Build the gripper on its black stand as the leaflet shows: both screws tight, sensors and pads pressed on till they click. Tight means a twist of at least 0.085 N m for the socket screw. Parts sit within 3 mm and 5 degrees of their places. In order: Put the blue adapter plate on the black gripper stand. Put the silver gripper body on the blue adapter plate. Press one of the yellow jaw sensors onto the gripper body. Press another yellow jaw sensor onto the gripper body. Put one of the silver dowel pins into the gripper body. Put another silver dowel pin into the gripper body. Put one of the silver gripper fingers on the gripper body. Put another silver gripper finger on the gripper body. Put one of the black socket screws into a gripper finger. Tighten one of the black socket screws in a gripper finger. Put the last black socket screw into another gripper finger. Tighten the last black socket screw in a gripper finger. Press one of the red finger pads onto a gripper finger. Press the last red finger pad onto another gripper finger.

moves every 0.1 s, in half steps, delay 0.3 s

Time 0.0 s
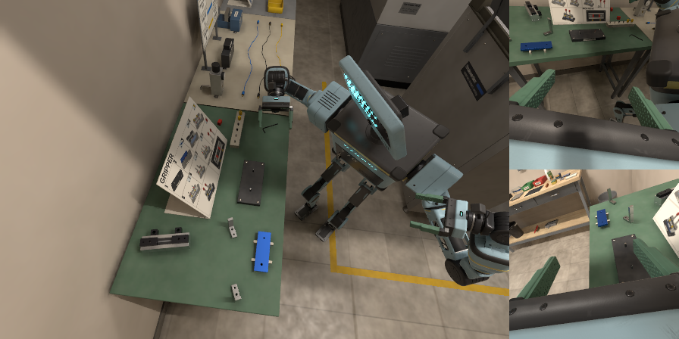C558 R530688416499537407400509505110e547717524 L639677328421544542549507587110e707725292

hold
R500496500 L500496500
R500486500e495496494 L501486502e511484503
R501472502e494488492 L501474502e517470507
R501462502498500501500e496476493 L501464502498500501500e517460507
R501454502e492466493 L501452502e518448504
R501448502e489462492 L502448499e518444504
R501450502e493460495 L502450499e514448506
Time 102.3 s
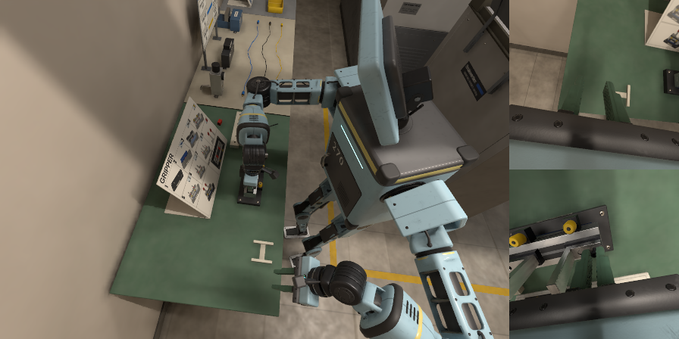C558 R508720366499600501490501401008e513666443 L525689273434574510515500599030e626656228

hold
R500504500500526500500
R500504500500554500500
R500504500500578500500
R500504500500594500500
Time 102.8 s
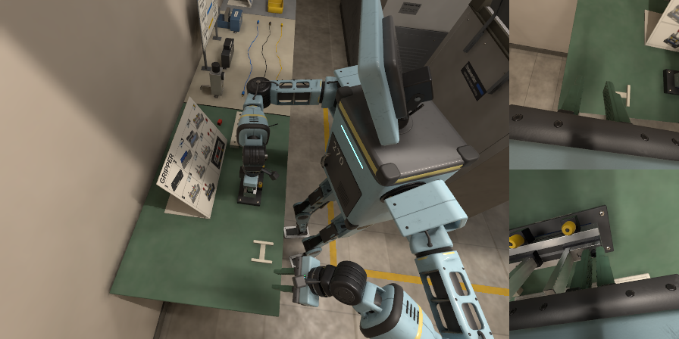C558 R508721366499600501487501401008e513667443 L525689273434574510515500599030e626656228

R500504500500600500500
R500502500500602500500
R499502498500602500500
R497502499500604500500
R497502499500604500500
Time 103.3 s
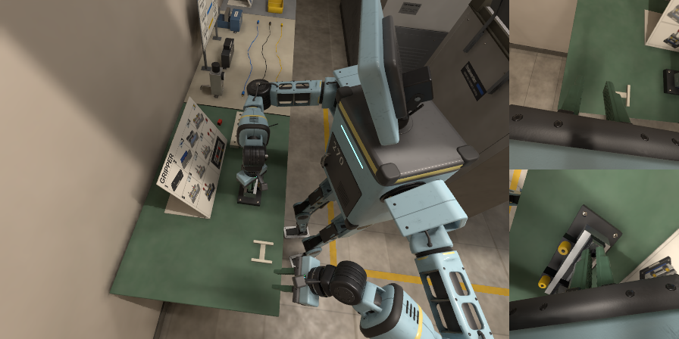C558 R508721366499600501419500441008e513669443 L525689273434574510515500599030e626656228

R497502499498602501500
R497502499498602501500
R497502499501604502500
R497502499501604502500
R496502500500602500500
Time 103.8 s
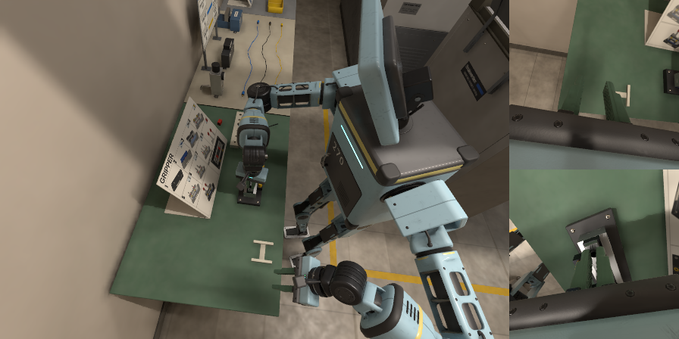C558 R508721366499600501406499533008e514672443 L525689273434574510515500599030e626656228

R496502500500604500500
R496502500501602502500
R496502500501602502500
R496502500501604502500e500498500
R496502500501604502500e496486502
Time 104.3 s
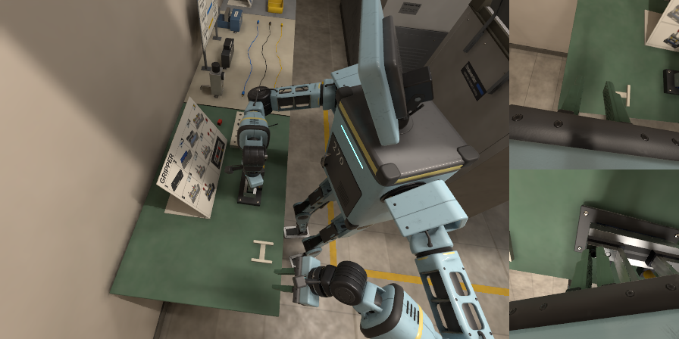C558 R508721366500600501474499597008e515676442 L525689273434574510515500599030e626656227

R496502500501602502500
R496502502501602502500
R496500502501602502500
R496500502501586502500
R496500502500566500500
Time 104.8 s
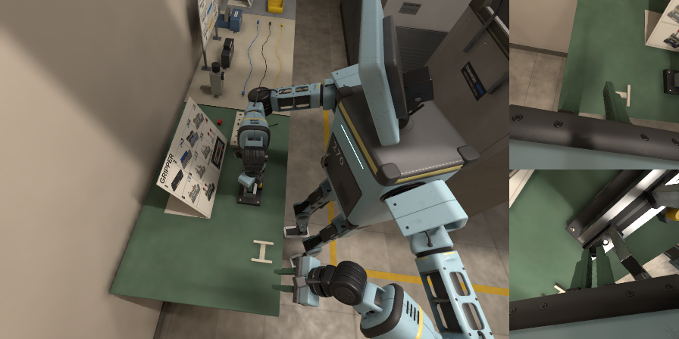C558 R508721366499600501565500576008e515677442 L525689273434574510515500599030e626656228

R496500502500538500500
hold
hold
R497500504501502502510
R497500504501502502507
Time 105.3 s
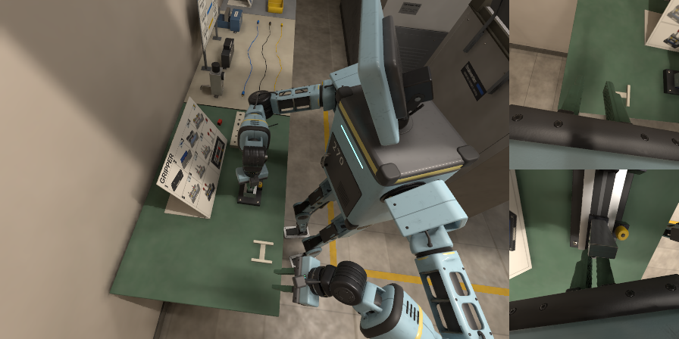C558 R508721365499600501596501527008e516680441 L525689273434574510515500599030e626656228

R498500501500500500500
hold
R500500500500494500500
R500500500500472500500
R500500500500446500500
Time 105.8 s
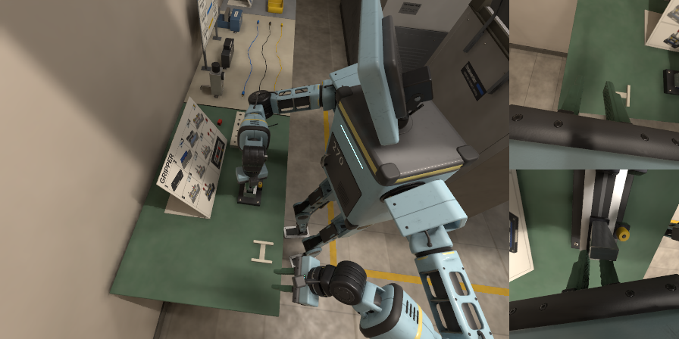C558 R507721366499600501597501526015e516680441 L525689273434574510515500599030e626656228

R500500500500420500500
R500500500500402500500
R502500499500396500500
R500500500500394500500
R500498500500394500500
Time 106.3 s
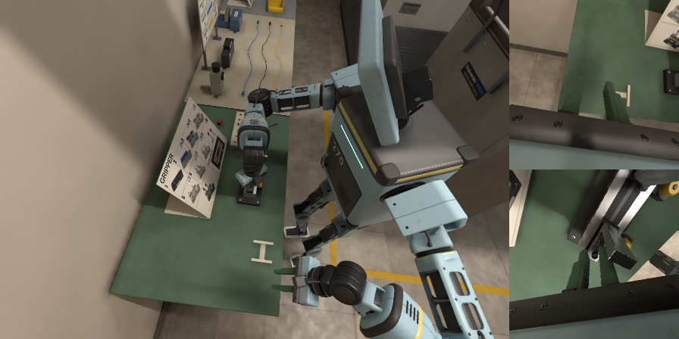C558 R507721366499600501573500568015e515678442 L525689273434574510515500599030e626656228

R500500500500394500500
R500500500500394500500
R500500500500392500500
R500500500500392500500
R500500500500394500500
